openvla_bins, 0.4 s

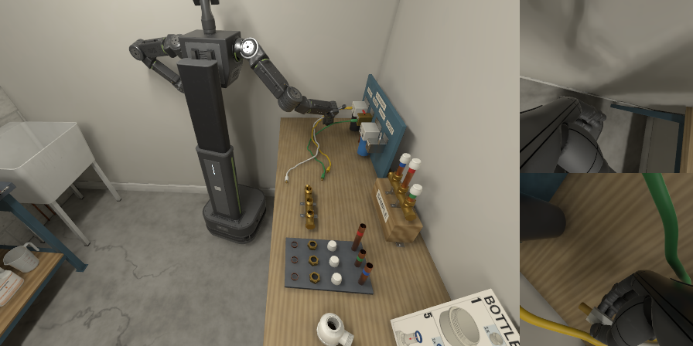R 436 -353 1529, 8 -47 88, 14 88 46, 11, tips 14 27 104, 18 52 104, 6 50 106, -8 35 48, -18 35 44. L -338 -468 1614, 88 46 -15, -1 -30 -95, 81, tips 13 10 103, 18 -89 104, 3 -90 105, -11 -90 102, -24 -88 86. Base. Camera 1723, -5 -75 -66

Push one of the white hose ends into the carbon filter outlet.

130 127 124 124 132 130 0 127 128 127 128 128 128 128 128 128 127 129 127 128 129 127 128 128 128 128 128 128 255 128 128 128 128 128 128 128 128 128 128 128 128 128 128 128 128 128 128
